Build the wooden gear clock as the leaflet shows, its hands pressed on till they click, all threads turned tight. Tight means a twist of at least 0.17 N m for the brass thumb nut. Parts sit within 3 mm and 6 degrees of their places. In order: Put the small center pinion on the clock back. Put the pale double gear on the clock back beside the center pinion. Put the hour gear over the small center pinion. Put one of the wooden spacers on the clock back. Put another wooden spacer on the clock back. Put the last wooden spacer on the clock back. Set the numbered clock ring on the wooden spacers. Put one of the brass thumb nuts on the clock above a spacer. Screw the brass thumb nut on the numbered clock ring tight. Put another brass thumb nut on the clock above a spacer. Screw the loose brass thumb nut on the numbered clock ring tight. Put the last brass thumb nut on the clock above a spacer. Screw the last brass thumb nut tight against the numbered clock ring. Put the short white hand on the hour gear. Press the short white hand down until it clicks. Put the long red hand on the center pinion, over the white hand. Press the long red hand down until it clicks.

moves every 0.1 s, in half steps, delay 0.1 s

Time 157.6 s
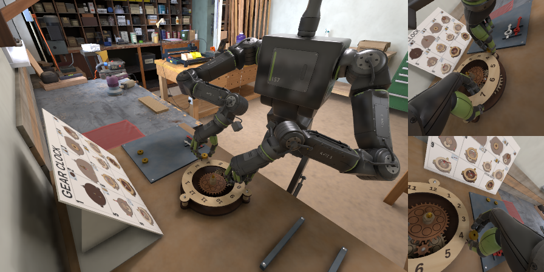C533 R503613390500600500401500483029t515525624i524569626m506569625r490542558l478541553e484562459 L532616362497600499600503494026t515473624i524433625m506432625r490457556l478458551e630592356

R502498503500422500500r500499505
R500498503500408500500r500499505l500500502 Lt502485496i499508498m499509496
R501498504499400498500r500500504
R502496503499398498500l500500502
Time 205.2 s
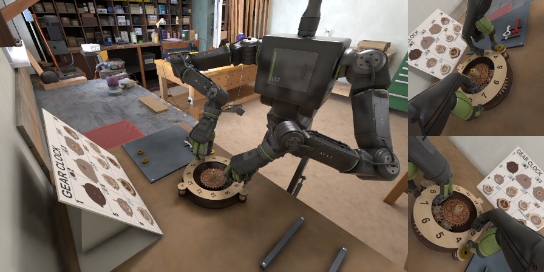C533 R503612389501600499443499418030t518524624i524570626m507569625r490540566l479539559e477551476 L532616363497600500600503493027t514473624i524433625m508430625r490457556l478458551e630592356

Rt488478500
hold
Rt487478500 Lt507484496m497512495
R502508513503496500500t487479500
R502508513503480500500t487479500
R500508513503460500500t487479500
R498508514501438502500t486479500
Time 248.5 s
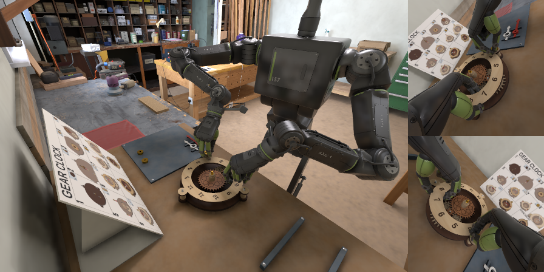C533 R507613393501600498444499417000t519545621i524553625m507563626r489543556l478541551e476544474 L532616363497600500600503494026t515471624i524431626m507429625r490457556l478458551e629592356

R497504510504512502500t499517492
hold
Ri497487495
hold
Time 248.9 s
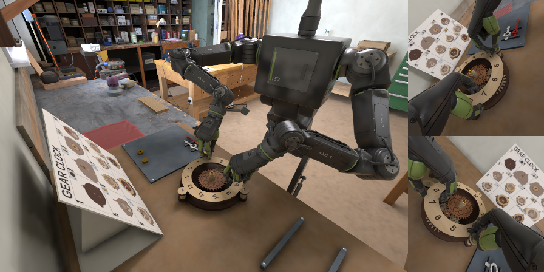C533 R507612393501600498439499421000t519545622i524553625m505561626r489543556l478541551e477544473 L532616363497600500600503493026t515471624i524431626m507429625r490457556l478458551e629592356

R497504510 Lt501488496i498510497
Rm500484493
R501498502500500500500
hold
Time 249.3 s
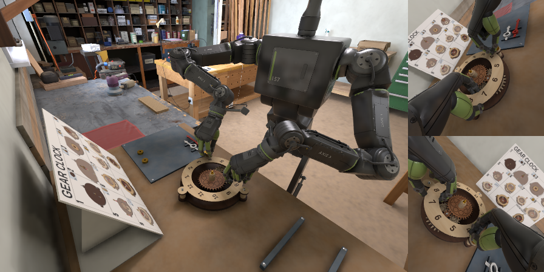C533 R508612393501600498439499421000t520545622i525553625m506559626r489543556l478541551e477544472 L532616363497600500600503493026t515472624i524432625m507429625r490457556l478458551e629592356

Rt499518492
Ri495487494
R503498500500500500500t499519491m500487493
hold
Rt499514494i497488496m499493497 Lt503486496i499508498
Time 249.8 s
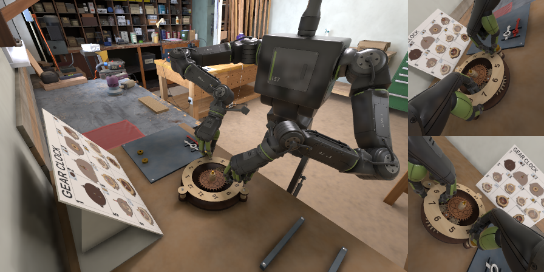C533 R508612392501600497439498421000t519546622i524553625m506554624r489543556l478541551e477544472 L532616363497600500600503494026t514472624i524432625m507430625r490457556l478458551e630592356

Rt499513493
R503498500500500500500i497487495m499494497r500500501
Rt500514492m500493496
Rt501514491
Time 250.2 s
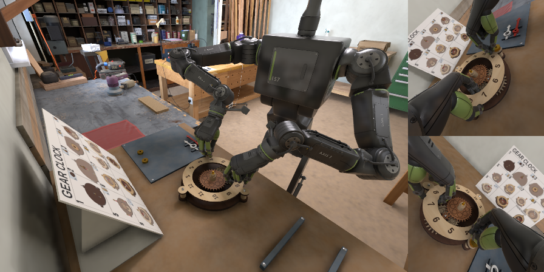C533 R508611392501600496439498421000t517547621i525552626m506551623r490543556l478541551e477544472 L532616362497600500600503494026t514473624i524433625m507430625r490457556l478458551e630592356

Rr500500499
Rt500514492m498494497
Rt500511494i497492496m499496498r500500499
Rt499498499i500502499m499504500r500499502l501499502 Lt505484497
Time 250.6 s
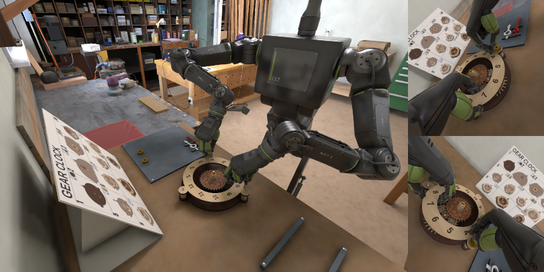C533 R508611391501600496439498421000t516548620i525551625m506551623r490543556l478541551e477544472 L532616362497600500600503494026t514473624i524433625m507431625r490457556l478458551e630591356

Rt498481503i502515502m500515503r500498506l501498506
Rt497474503i501519502m500519503l501498507
R501498502t498476504
Rt499481503i499507499r500500502l500500502
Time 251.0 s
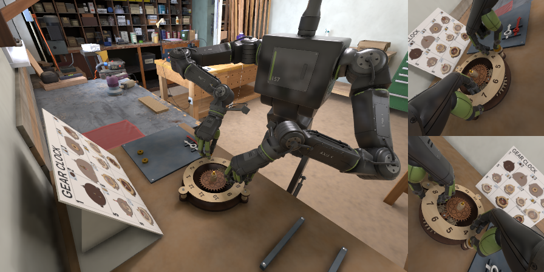C533 R508611392501600496439498421025t514529622i526570627m506569625r490541562l479539558e477544472 L533616362498600499600502494026t514474625i524434625m506431625r490457556l478458551e630591355

Rt500487503r500500502l500500502
Rt501489502i499500499r500500502
Rt501497501r500500502 Lt506483495i499506499
Rt500505500m501499500
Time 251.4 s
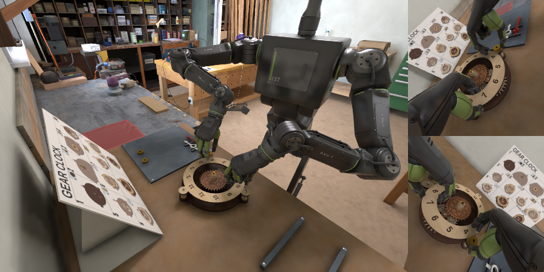C533 R508612392501600497439498421039t515516625i525571626m506571625r490541565l478539560e477544472 L533616362498600499600502494026t514474625i524434625m506431625r490457556l478458551e630591355

Rt500506500r500499501
Rt500505500i499499500r500499501
hold
hold
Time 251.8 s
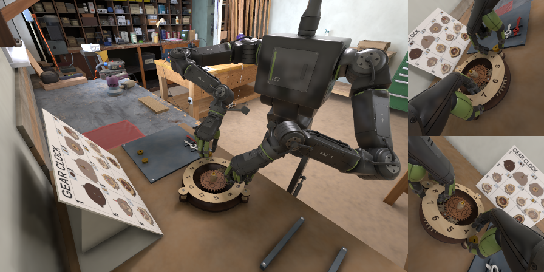C533 R508612392501600497439498421032t515523625i524570626m507570625r490540566l479539560e477544472 L533616362498600499600502494026t514474624i524434625m506431625r490457556l478458551e630591355

Rt500501500
hold
hold
hold
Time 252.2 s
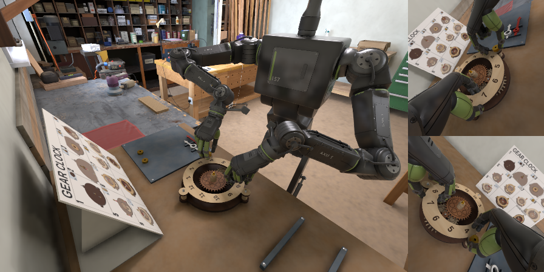C533 R508612392501600497439498421031t515524625i523570626m507570625r490540566l479539560e477544472 L533616362497600499600502494026t515473624i524434625m506431625r490457556l478458551e630591355

hold
R500498500506502501500
R500498500507502502500
R502498499504500502500
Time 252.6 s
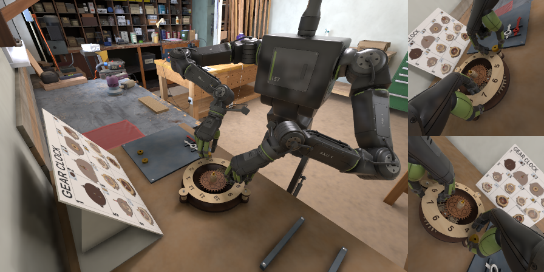C533 R508612392501600499438500421031t515524625i523570626m507570625r490540566l479539560e477543471 L533616362498600499600502494026t515473624i524434625m506431625r490457556l478458551e630591355

hold
hold
hold
hold
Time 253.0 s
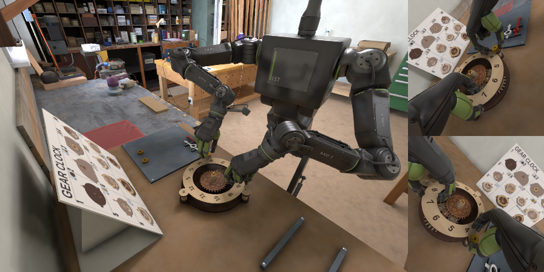C533 R508612392500600500438500421031t515524625i523570626m507570625r490540566l479539560e477543470 L533616362497600499600502494026t515473624i524433625m506431625r490457556l478458551e630591355

hold
hold
hold
hold
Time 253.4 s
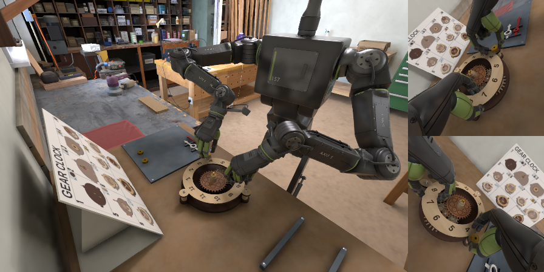C533 R508612392500600500438500421031t515524625i523570626m507570625r490540566l479539560e477543470 L533616362497600499600502494026t515473624i524433625m506431625r490457556l478458551e630591355

hold
hold
hold
hold
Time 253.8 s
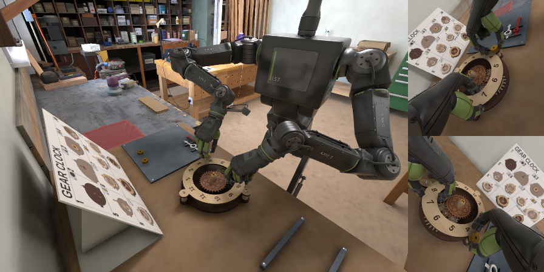C533 R508612392500600500438500421031t515524625i523570626m507570625r490540566l479539560e477543470 L533616362497600499600502494026t516473624i524433625m506432625r490457556l478458551e630591355

hold
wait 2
R498504511500480500500
R494510519500456500500
R496506518499436498500e491478562
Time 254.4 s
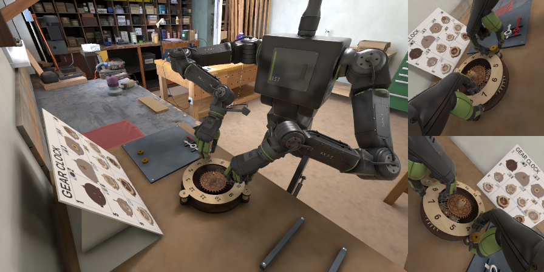C533 R507613393500600500447500416031t515524625i523570626m507570625r490540566l479539560e476543476 L533616362497600500600503494026t516473624i524433625m506432625r490457556l478458551e630591355

R500502510499422498500e494466546
R501500504500418500500e495454526 Li499507498m500510497
R502498503499420498500
R501498502499432498500
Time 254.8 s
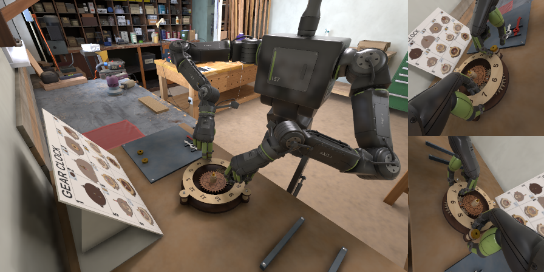C533 R506614395500600501499501400032t515524625i523570626m507571626r490540566l479539560e475534482 L533616362498600499600502494026t516474624i524434625m507432625r490457556l478458551e630591355

R500496500497444500500m500498499e502472489
R502496499498464501500
R503498500500484500500
hold
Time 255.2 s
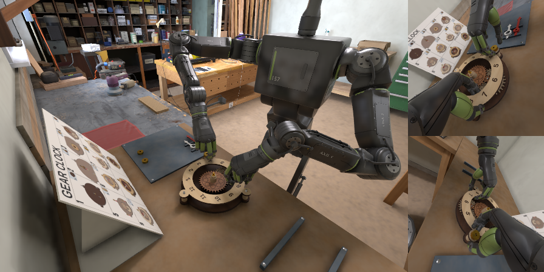C533 R506613395500600500533500406031t515524625i523570626m506569625r490540566l479539560e476530480 L532616362497600499600503494026t516474624i524433625m507432625r490457556l478458551e630591356

Rm500500501
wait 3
Lt502483495m499510496
hold
Rm500501500
Rt500499500i500501500m500502500
Rm500502499
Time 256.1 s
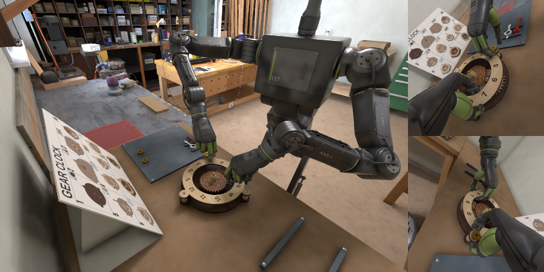C533 R506613395501600500534500406033t515523625i523571626m507571626r490540566l479539560e476530480 L532616362497600499600503494026t516474624i524433625m507432625r490457556l478458551e630591356

hold
Rt500501500i500499500m500498500
R503488500m500498500
R503474500
R499472498
R495480496
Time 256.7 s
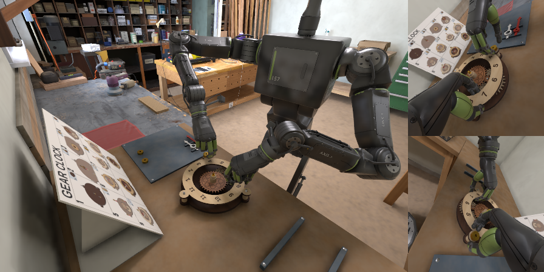C533 R506610395501600500534500406031t515524625i523570626m507570625r490540566l479539560e476528481 L532616362497600499600503494026t516473624i524433625m507432625r490457556l478458551e630591356

R496490495
hold
R502498499
hold
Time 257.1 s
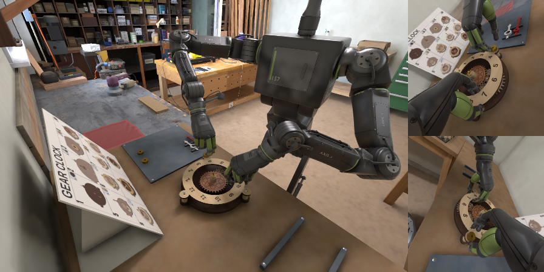C533 R505609394501600500534500406031t515524625i523570626m507570625r490540566l479539560e476528481 L532616362497600499600503494026t516473624i524433625m507432625r490457556l478458551e630591356

hold
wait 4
Lt501484496
R503500500
R501504502
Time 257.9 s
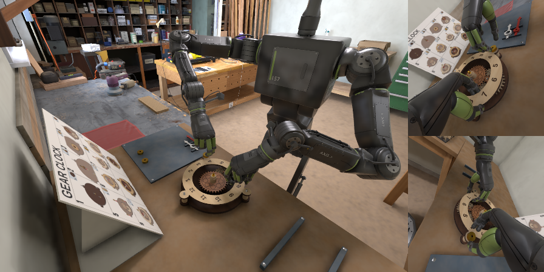C533 R505609394501600500534500406031t515524625i523570626m507570625r490540566l479539560e476528481 L532616362497600499600503494026t516474624i523433625m507432625r490457556l478458551e630591356

R500508500
R500508500
R503508500
R503508500
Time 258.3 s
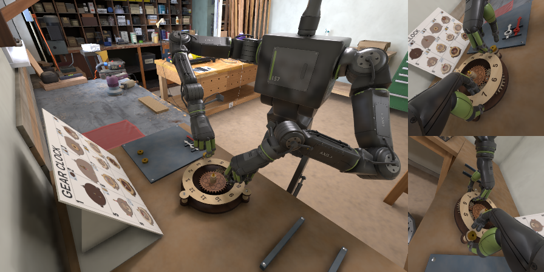C533 R505611394501600500534500406031t515524625i523570626m507570625r490540566l479539560e476529481 L532616362497600499600502494026t516474624i523433625m506432625r490457556l478458551e630591356

R502508499
R500508500
R501506502
hold
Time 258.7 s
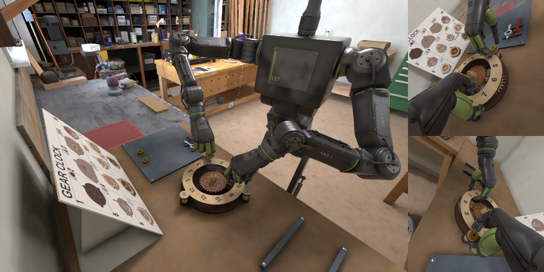C533 R505613393501600500534500406031t515524625i523570626m507570625r490540566l479539560e476530480 L532616362497600499600502494026t516474624i523433625m506432625r490457556l478458551e630591356

R503500500
Rt500506500i500494500m500495500
hold
Rt500505500i500494500m500495500
Rt500505500i500494500m499500500
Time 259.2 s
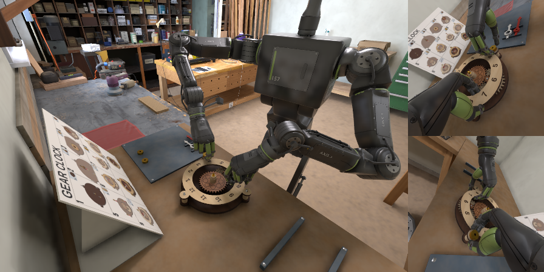C533 R505613393501600500534500406022t515529625i524565626m507566625r490540566l479539560e476531480 L532616362497600499600503494026t516474624i523433625m506432625r490457556l478458551e630591356

Rt500505500i500499500m500501500
Rt500505499i500496499m500497499l500500499
Rt501513495i499492497m500492497r500501498l500500498
Rt502517493i498489496m500490496r500500497l501500497
Rr500500497
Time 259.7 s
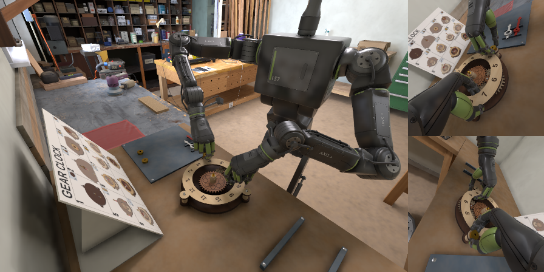C533 R505613393501600500534500406016t515532624i524562625m506565625r490540564l479539558e476531480 L532616362497600499600503494026t516474624i523433625m506432625r490457556l478458551e630591356

R501496502500504500500t502517494i498490497m499490497r500500497l501501497
R503496500500508500500t502518494r500500497
Rm499489497r500500497l500500498
R503496500498502501500t502519494m500489496r500500497l500500498
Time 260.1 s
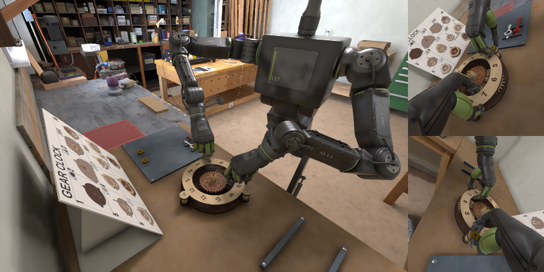C533 R505613393501600500531500405016t515532624i524561625m506565625r490540561l479540555e476531480 L532616362497600499600503494026t516474624i523433625m506432625r490457556l478458551e630591356

Rt502520493i498490496l500501498
R501496502500502500500t503523492i498489496m500488495r500501497l500501498
Rm500487495l500501498
Rt503523491i498488496
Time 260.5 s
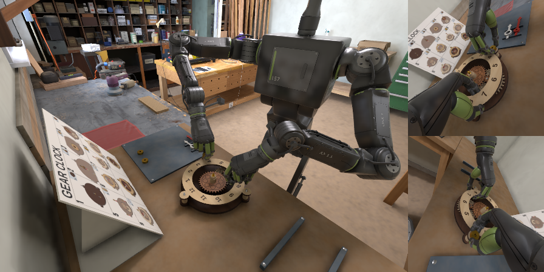C533 R505613393501600500530500405015t515533624i524561625m506565625r490541557l478541552e476531480 L532616362497600499600503494026t516473624i523433625m506432625r490457556l478458551e630591356

Rr500501499l500501499
R501498502500508500500
R501498502500516500500
R504498502501518502500m499486494r499502499
R504498502501518502500e500502497
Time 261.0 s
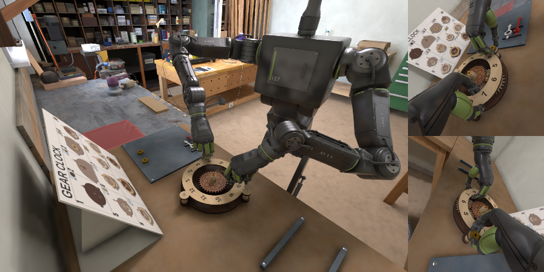C533 R505613393501600500525499403015t515533624i524561625m507565626r490542556l478542551e475531481 L532616362497600499600503494026t516473624i523433625m506432625r490457556l478458551e630591356

R501498502500518500500
R501498502500520500500
R501498502500520500500
R500498500501520502500
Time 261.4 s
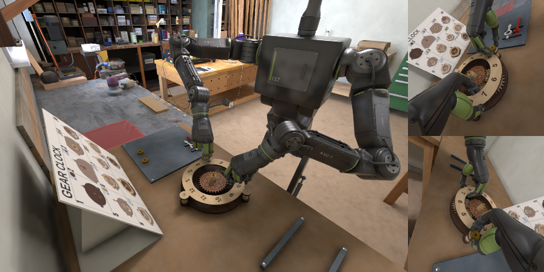C533 R505613393501600500510500400015t513533624i524560625m507566626r490543556l478542551e475533482 L532616362497600499600503494026t516473624i524433625m506432625r490457556l478458551e630591356

R500498500501520502500t507523491i498490496m499484493 Lt500484496m499509497
R501498502500520500500
R501498502500518500500
R501498502500518500500t510523492i498491497
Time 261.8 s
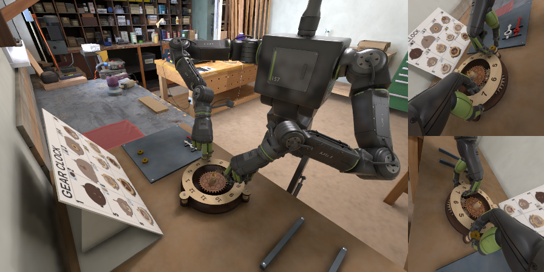C533 R505613393501600500496500400015t511533623i524559625m507567626r490543556l478542551e475536482 L532616362497600499600503494026t516473624i523433625m506432625r490457556l478458551e630591356

R500496503501514502500
R500498503501510502500t504521492m499483493
R500498503502508499500t498517493i498492497m499481492
R499500506502508499500t495511495i499493497m499485494
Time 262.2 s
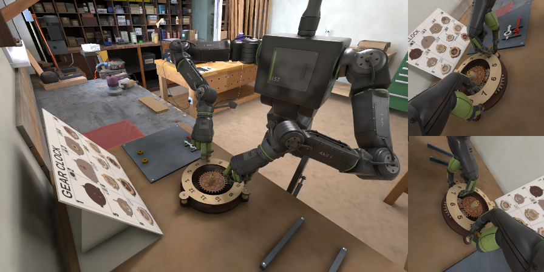C533 R505613393501600499487499401000t524548619i523554623m506565626r490543556l478542551e475538481 L532616362497600500600503494026t516472624i524432625m506431625r490457556l478458551e630592356

R499500506501506502500t494506497 Lt499486496m500511496
R499500506501508502500
R499500506501512502500t494507497
R499500506501516502500i498491497
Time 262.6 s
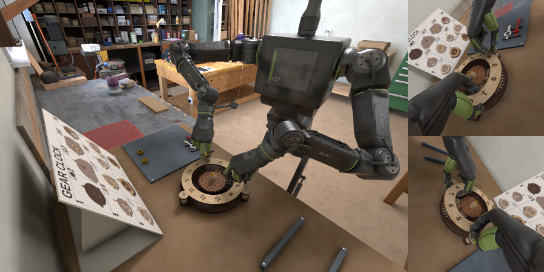C533 R505613393501600499482500402000t524549618i524556624m506565626r490543556l478542551e475539481 L532616362497600500600503494026t516472624i524432625m507431625r490457556l478458551e630592356

R499500506501518502500
R499500506503520500500m500485494e500500490
R499500506503520500500i498490496
R499500506501520502500
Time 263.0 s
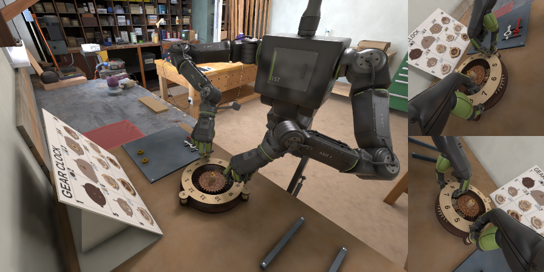C533 R505613393501600500469500405000t524549619i524557625m507565626r490543556l478542551e476540479 L532616362497600500600503494026t516472624i524432625m507431625r490457556l478458551e630591356

R499500506501518502500
R499502506501518502500t495509497
R499502506501520502500
R498500507503520500500i498489496
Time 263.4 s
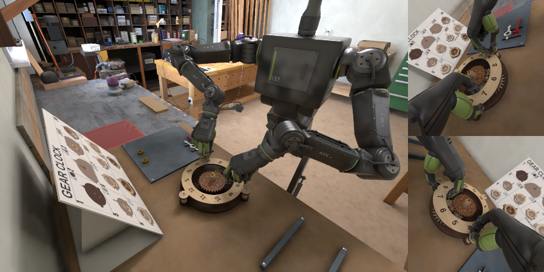C533 R505613392500600499457499410000t523549619i524557625m507565626r490543556l478542551e476542477 L532616362497600500600503494026t516472624i524432625m507431625r490457556l478458551e630591356

R499502508503514500500m498484494 Lt498486496
R499502508503510500500t495509496
R499502508503508500500
R499502508503508500500i497488495
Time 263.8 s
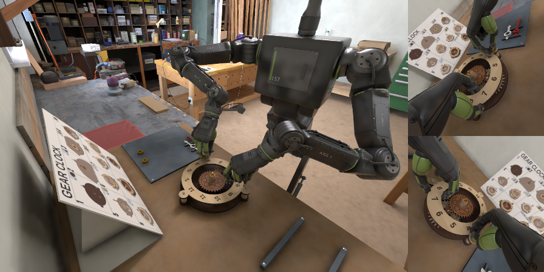C533 R505612392501600499449500414000t523549619i524557625m507563626r490543556l478542551e476542475 L532616363497600500600503494026t516472624i524432625m507430625r490457556l478458551e630591356

R499502508501508502500
R498502507501508502500
R498502507503512500500m499486494
R498502507503516500500
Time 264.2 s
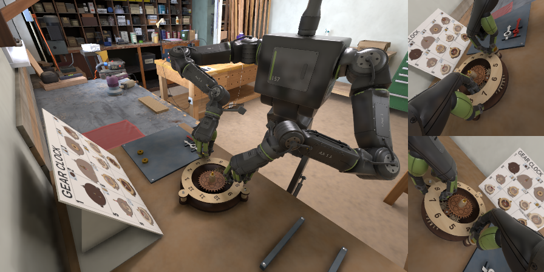C533 R505613392501600499444499417000t523549620i523557625m507561626r490543556l478542551e476543474 L532616363497600500600503494026t515472624i524432625m507430625r490457556l478458551e630591356

Ri498487495
Rt495510495
hold
hold
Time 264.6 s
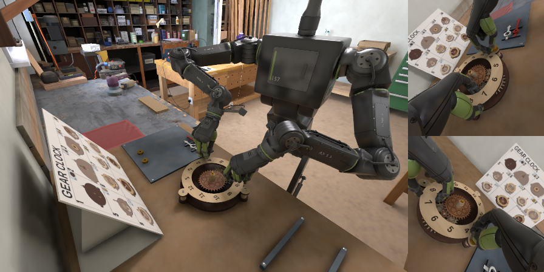C533 R505613392501600499439499420000t523550619i523558625m507557625r490543556l478542551e477544473 L532616363497600500600503494026t515472624i524432625m507430625r490457556l478458551e630591356

hold
Rt497507497m500496498
Lt502486497i500508498
Rt497508497
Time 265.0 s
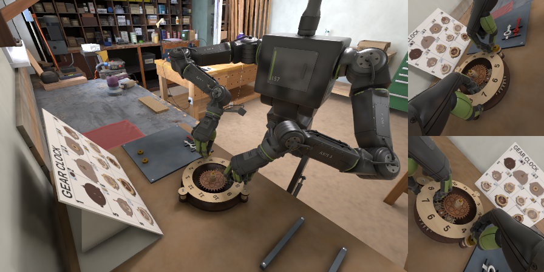C533 R505612392500600499439499421000t521551619i523558626m506550621r490543556l478542551e477544473 L532616362497600500600503494026t513472624i524433625m507430625r490457556l478458551e630591356

Rt496503499i499490496m500501500r500499501l500499501
R504502505t495489503i500500499m500510503r501497503l500500503 Lt503485496i499507498
Rt494476505i500509500m500518504r500498504l501498507
Rt494473505i500511500m500517503r500499508l501499504
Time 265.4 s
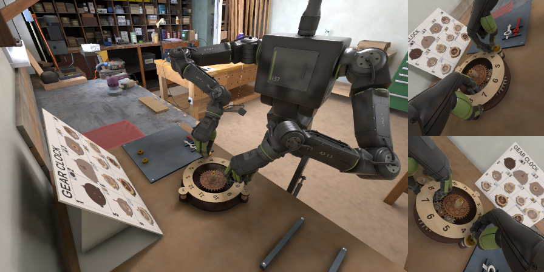C533 R505612392500600499439499421000t521549619i524559625m506556623r490541558l478541553e477543473 L532616362497600500600503494026t514473624i525433625m507431625r490457556l478458551e630591356

Rt494471505
Rt493470505l500500502
Rt492470504r500500502 Lt504484496m498512496
Rt491469504
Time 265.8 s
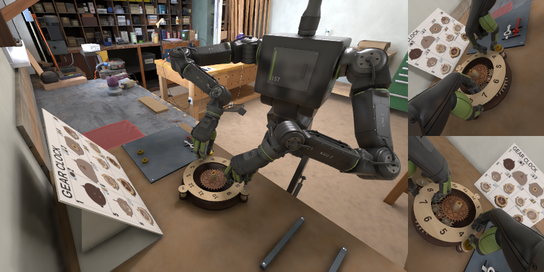C533 R504612392500600498439499421018t520536621i524569626m506570625r490541565l478540558e477543473 L532616362497600500600503494026t513473624i525434625m507430625r490457556l478458551e630591356

Rt491469503
Rt490469502l501499501 Lt506484496m498511496
Rt489469501
Rt488470501
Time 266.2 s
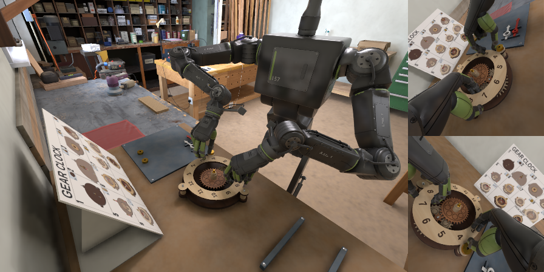C533 R504611391500600498439499421025t519530623i524569626m506570625r490540566l479539559e477543473 L532616363497600500600503493027t513473624i525434625m507429625r490457556l478458551e630591356

Rt488471501
Rt487471501
Rt487471500
Rt486471500 Lt507484496i498506499
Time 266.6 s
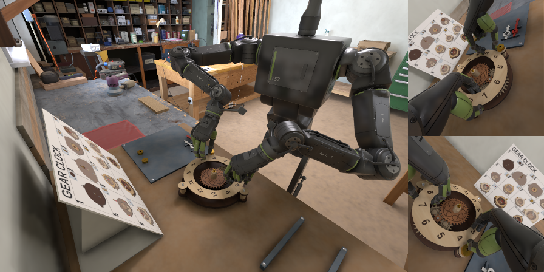C533 R504611391500600498438498421028t518527624i524569626m506570625r490540566l479539559e477543473 L532616363497600500600503493027t514473625i525434625m507429625r490457556l478458551e630591356

Rt486472499
Rt485471499
Rt484471499
hold
Rt484471499
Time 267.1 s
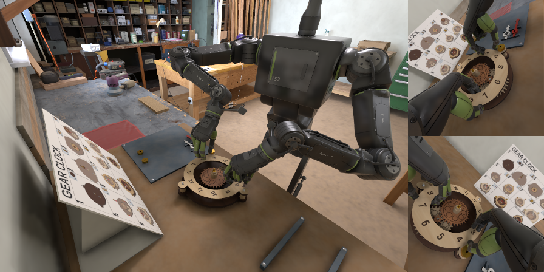C533 R505611391500600498438498421030t517525624i524569626m506570625r490540566l479539559e477543473 L532616363497600500600503493027t515473625i524433625m507428626r490457556l478458551e630591356

Rt484471498
Rt483472498
hold
Rt483473498
